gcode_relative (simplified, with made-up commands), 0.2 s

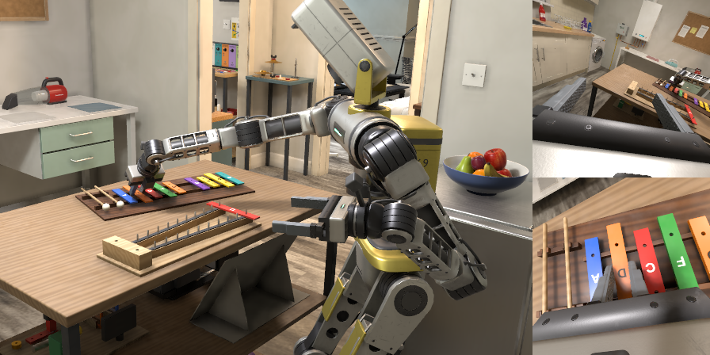R 652 -458 872, 33 -55 -77, -86 -50 0, 24. L 277 340 1091, 91 -42 -7, -41 -91 8, 110. Base. Camera 440 1417 1492, -10 -95 -29, -99 10 4

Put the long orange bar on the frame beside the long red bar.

T1 G91 G1 X0.0 Y-0.2 Z12.0 A0.0 B0.0 C0.0 S14.0
